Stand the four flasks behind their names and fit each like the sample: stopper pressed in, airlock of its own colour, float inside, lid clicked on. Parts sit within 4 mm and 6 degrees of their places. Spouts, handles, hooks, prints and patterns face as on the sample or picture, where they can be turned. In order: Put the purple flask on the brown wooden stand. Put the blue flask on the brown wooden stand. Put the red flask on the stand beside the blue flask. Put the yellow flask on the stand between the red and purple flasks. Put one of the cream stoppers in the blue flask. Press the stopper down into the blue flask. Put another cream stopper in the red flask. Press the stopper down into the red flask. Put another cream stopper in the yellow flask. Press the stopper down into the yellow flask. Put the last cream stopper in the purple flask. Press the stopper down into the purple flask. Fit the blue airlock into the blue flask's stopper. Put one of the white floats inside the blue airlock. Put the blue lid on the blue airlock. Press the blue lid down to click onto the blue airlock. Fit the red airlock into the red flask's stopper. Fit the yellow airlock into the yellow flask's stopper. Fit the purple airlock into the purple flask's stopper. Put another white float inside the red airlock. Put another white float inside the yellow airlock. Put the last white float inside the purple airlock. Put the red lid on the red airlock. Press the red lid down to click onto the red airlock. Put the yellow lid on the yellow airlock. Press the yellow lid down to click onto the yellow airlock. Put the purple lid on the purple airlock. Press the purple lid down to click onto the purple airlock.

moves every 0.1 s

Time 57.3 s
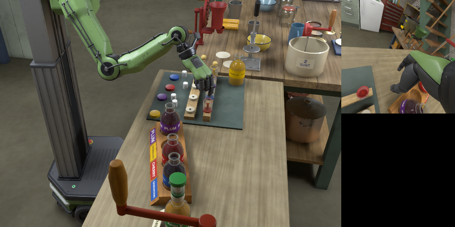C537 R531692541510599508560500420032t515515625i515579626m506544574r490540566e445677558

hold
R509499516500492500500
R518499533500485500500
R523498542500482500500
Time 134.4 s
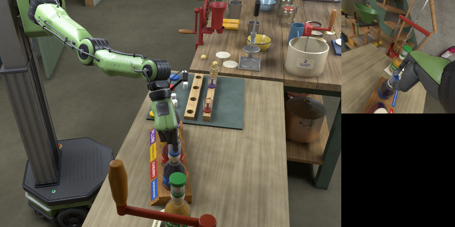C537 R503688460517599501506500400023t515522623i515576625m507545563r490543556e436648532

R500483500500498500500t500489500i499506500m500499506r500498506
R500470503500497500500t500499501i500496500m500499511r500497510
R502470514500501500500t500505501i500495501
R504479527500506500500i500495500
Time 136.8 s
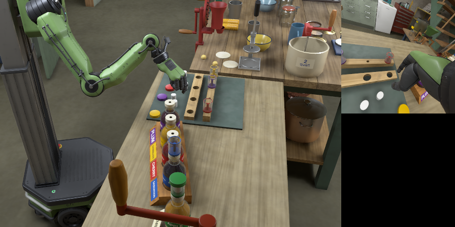C537 R507711573512599512573500432021t515522624i515572626m506543575r490541566e423701565

R488530535500485500500
R492528523500489500500
R496520512500494500500
R499510505
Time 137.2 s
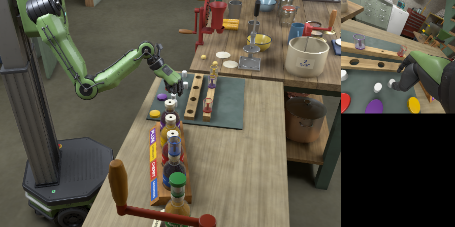C537 R504721581510598514582500443021t515522624i515572626m506543575r490541566e415707570

R500504501
R500502501500500500500
hold
hold
hold
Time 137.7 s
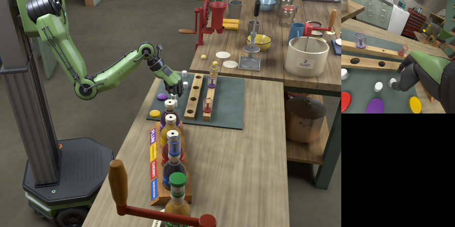C537 R504722582510598514582500443021t515522624i515572626m506543575r490541566e415708571

R500509499500500500500t500504499i500497499
R500519499500499500500t501508499i501492499m500500498r500500498
R500523500500498500500t500503500i500498500m500500499r500499500
R500520500500498500500t500505499i500495499m500500499r500500499
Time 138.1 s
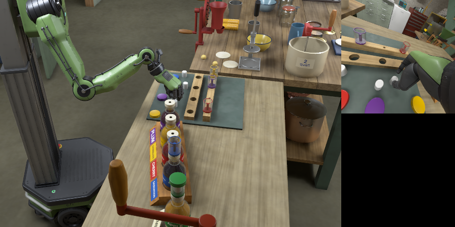C537 R504727581510598514583500444013t515527624i515567625m507543573r490540565e412709571

R500512500t500497501i500502501m500500501r500500501
R499506500t500502500i500498500
R500502500t500502501i500497501
R500501500t500504500i500495500
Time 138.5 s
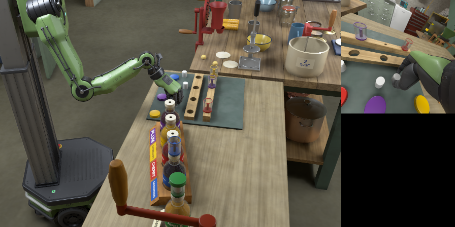C537 R504732581510598515583500445011t515528624i515566625m507543574r490540566e411710571

Rt500504500i500495500
Rt500502499i500497499
Rt500507498i501493498m500500499r500500499
R500501500t501511497i502489497m500500497r500500497
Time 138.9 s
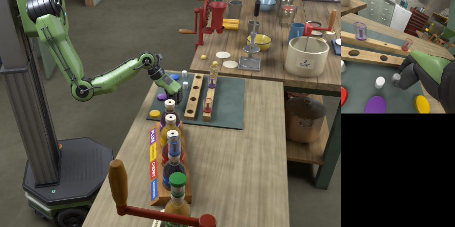C537 R504732581510598515583500445009t515530624i515563625m507543574r490540566e411710571

Rt501513496i502488496
Ri502488496m500500497r500500497
R500497500m500500497r500500497
R500484498500502500500t501512497m500500497
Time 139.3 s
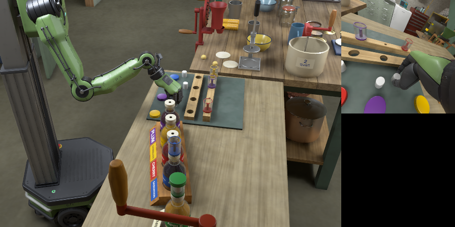C537 R504731581509598515583500445008t515531624i516563625m507543569r490540561e411710571

R502469494500505500500m500500497r500500497
R507461483500510500500
R512460471500515500500m500500497r500501497
R515462461500518500500
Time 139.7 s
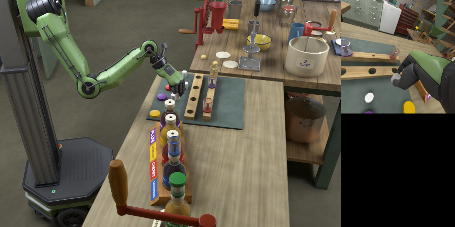C537 R508715572512598513573500431008t515530624i516562625m507544566r490541558e419704567

R515466457500519500500m500500497r500501498
R513468454500519500500
R510470452500519500500
R506472450499519500500m500501499r500501499
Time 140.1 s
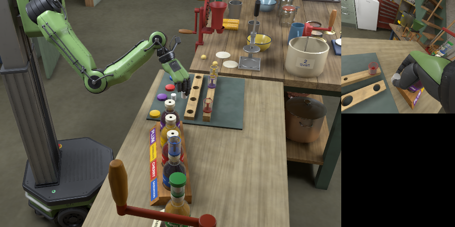C537 R514702553515598509550500414008t515530624i516563625m507544564r490542557e429693559

R502474449500519500500
R499477448500519500500
R496479448500519500500
R492481447500519500500
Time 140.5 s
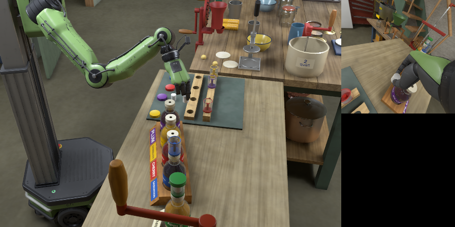C537 R514692531517598505524500403008t515530624i516563625m507545563r490543556e434683551

R491482446499519500500
R490483446499517500500
R490483446499515500500
R490482447499512500500
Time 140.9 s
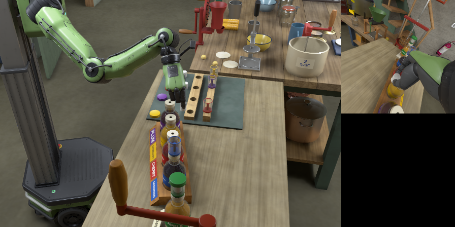C537 R511686511517598501503500400008t515530624i516563625m507545563r490543556e435672542

R490482447500509500500
R491483446500506500500t502513497m500501499r500501500
R491483446
R491482446499498500500
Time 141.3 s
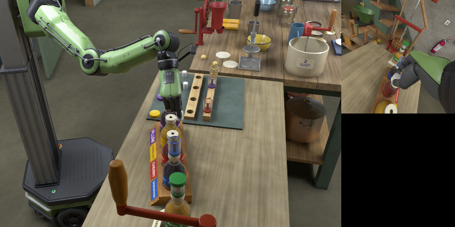C537 R507679488517599500493501400009t516531624i516563625m507545562r490543556e436661536

R491482447499495500500
R492483450499491500500
R493487455499488500500
R495496465499488500500
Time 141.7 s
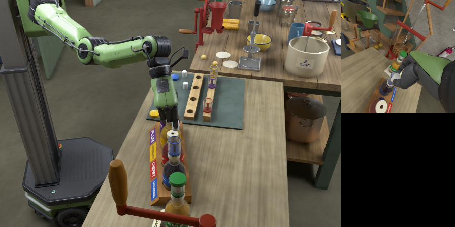C537 R503672464517599502507501400009t516531624i516563625m507545562r490543556e436647532

R497505476499491499500
R500507489
R501504497
R501501500499500500500
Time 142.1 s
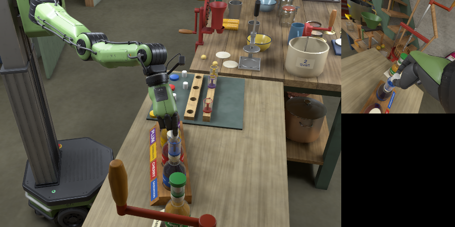C537 R503674460517598503513501401009t516531624i516563625m507545562r490543556e436642531

hold
hold
R501505501500502500500
R501510502
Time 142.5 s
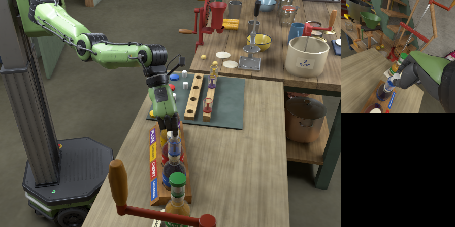C537 R503676460518598502511500401009t516531624i516563625m507545562r490543556e436643531

R501512502500503500500
R500511501
R500509500500502500500
R500507500t502509497i501491497
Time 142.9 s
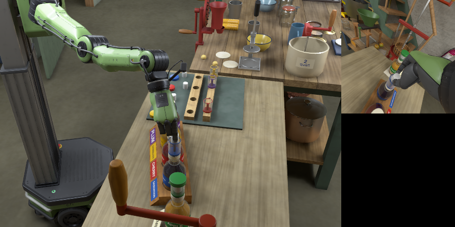C537 R503680460517598502508500400009t516531624i516563625m507545562r490543556e436645531

R500504501500501500500t500503499i500497499
R500502501t500499500i500501500
Rt499498500i500502500
Rt500497500i501503500
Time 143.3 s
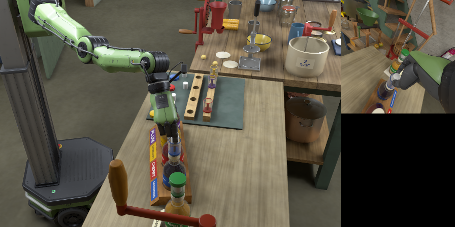C537 R503681460517598502507500400012t516529624i516565625m507545562r490543556e436646531

R500499500t500496500i500504500
Rt500496500i500504500m500499505r500498504
Rm500499506r500497506
Rt499498500i499501500m500500506r500497507
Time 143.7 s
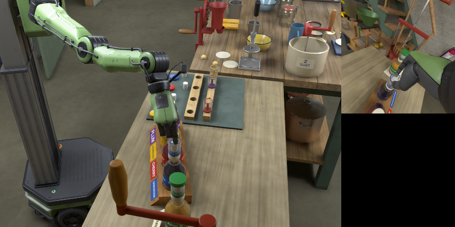C537 R503681460517598502508500400017t516525624i516569625m507544567r490541561e436646531

Rm499500506r500499505
Rm499499505r500500504
hold
Rm500500502
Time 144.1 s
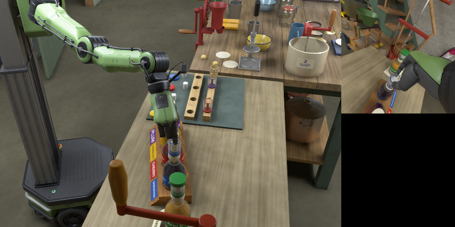C537 R503681460517598502508500400018t515524624i515570625m506543573r490540566e436646531

Rm500500502
R501496503t500493500i500507500
R503488509500501500500t500486500i500514500
R506484520500502500500t500488500i500512500
R511490535500505500500
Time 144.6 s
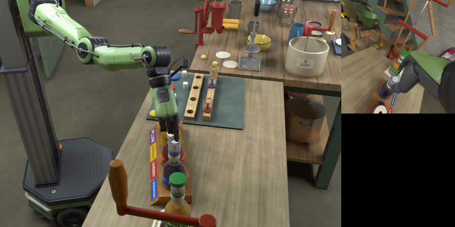C537 R504677464518598501506500400035t515513624i515581625m506543574r490540566e436647532

R514498547500505500500
R515502553
R515503555500499500500
R514504556500496500500
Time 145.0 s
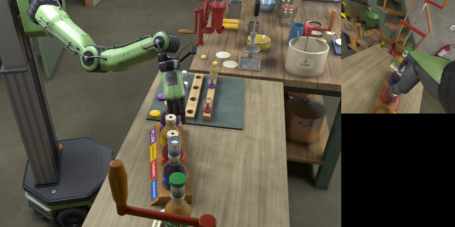C537 R510677485518598500502499400038t515510624i515583625m506543574r490540566e437658536

R512505556501495500500
R509507556501494500500
R507509556501492500500
R505512556500491501500
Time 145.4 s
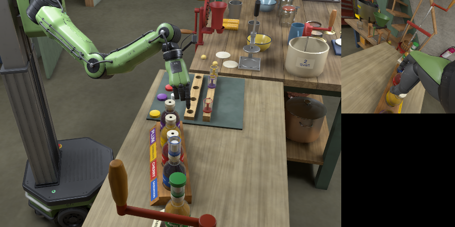C537 R514680509518598501511499401038t515510624i515583625m506543574r490540566e438668542

R502513556501490500500
R500515555501489500500
R498517555501487501500
R497517554500485501500
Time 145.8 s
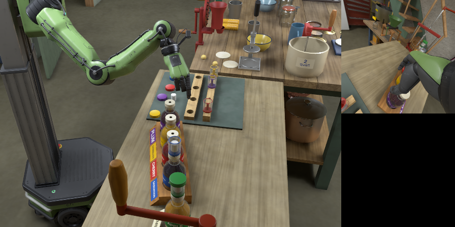C537 R513686532517598504527500404038t515510624i515583625m506543574r490540566e436679549

R497517554500483500500
R498517553500482500500
R498516552501481500500
R498515550501481500500
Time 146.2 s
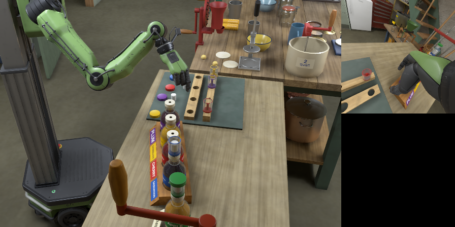C537 R511693554515598508551499414038t515510624i515583625m506543574r490540566e433690558

R498516548500480500500
R498515546500480500500
R498514546501481501500
R498514546501481501500
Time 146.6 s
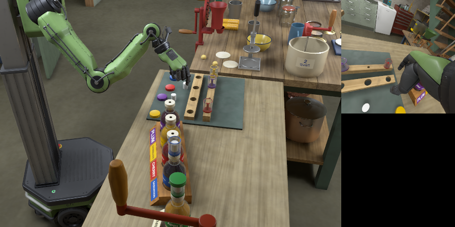C537 R510700574512599512573500432038t515510624i515583625m506543574r490540566e429698568

R498514546500481500500
R497515546500481500500
R497515546500481500500
R497515546500481500500
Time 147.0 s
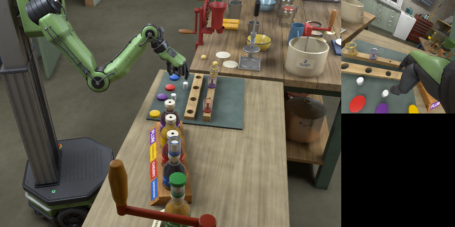C537 R508706593507599515589500455038t515510624i515583625m506543574r490540566e426704580

R497515547500481500500
R497515548500481500500
R497515549501481500500
R497516550501481500500
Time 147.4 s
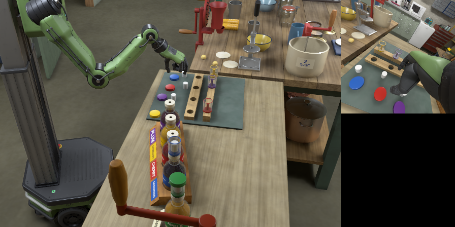C537 R507712613503599517598500482038t515510624i515583625m506543574r490540566e423707594

R497516551500481500500
R497516552500481500500
R497518548500483500500
R497521537500487499500
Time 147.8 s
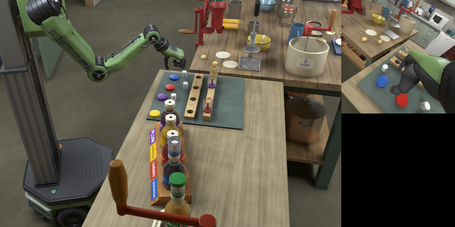C537 R505720634498599517600501509038t515510624i515583625m506543574r490540566e419707608

R497520524500492499500
R498513511
R500507504
R500503501
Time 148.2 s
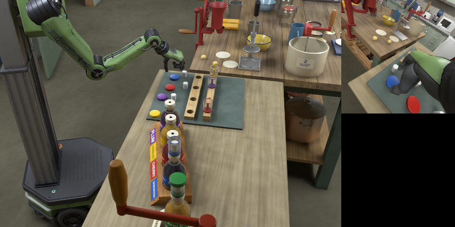C537 R504726640497599517599500517038t515510624i515583625m506543574r490540566e417708612

hold
hold
R500510500t500503500i500497500
R500519500500501500500t500505500i500496500
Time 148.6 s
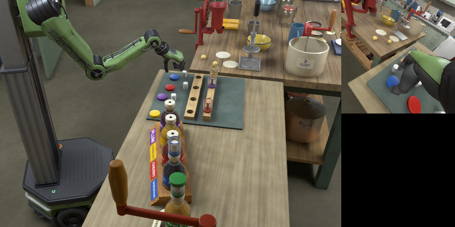C537 R504727640498598517599500517037t515511624i515583625m506543574r490540566e416708612

R500523499t500502500i500498500
R500519500500501500500t500505500i500495500m500500499
R500513500t500499500i500501500m501500500
R500505500t500503500i500496500m501500500
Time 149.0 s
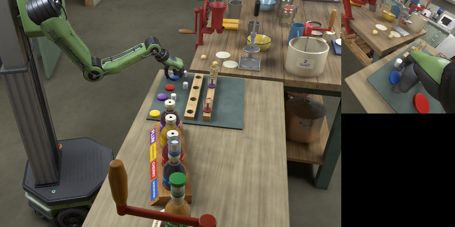C537 R504735640497598517599500515031t515515624i515578625m506543574r490540566e414710611

R500502500t500504500i500495500m500500501
Ri500495500
Rt500505500i500495500
Rt500501500i500499500
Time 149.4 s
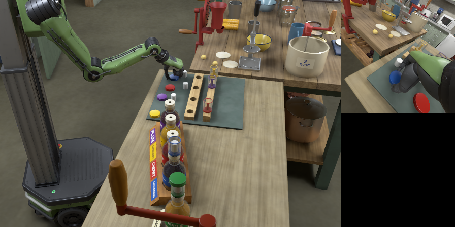C537 R504736640497598517599500515028t515516625i515574626m506543575r490540566e414710611

R501502500t501506499i501494499m500500499
Rt501512498i501489498m500500497r500500497
Rt501516497i501486497
Rt501516498i501488498m500500497r500500497
R501499499t500517497i501488497m500500497r500500497
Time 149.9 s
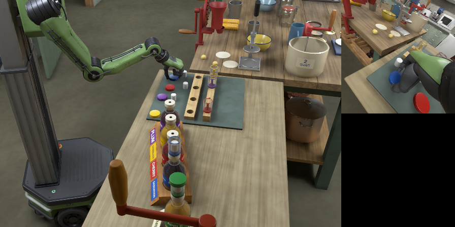C537 R504736640497598517599500515027t515516624i515571625m506543572r490540563e414710611

R501488494500502500500m500500497
R502476485500505500500t501517497i502487497m500500497r500500497
R503472469500510500500m500500497r500501497
R505475455500515500500
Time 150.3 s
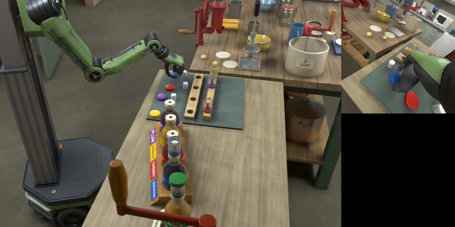C537 R505728633498598517600500508026t515518624i516573625m506544568r490541559e416709607

R506478449500518500500t501515498m500500497r500501498
R506478447500519500500
R506478448500520500500m500500497r500501498
R506478450500520500500
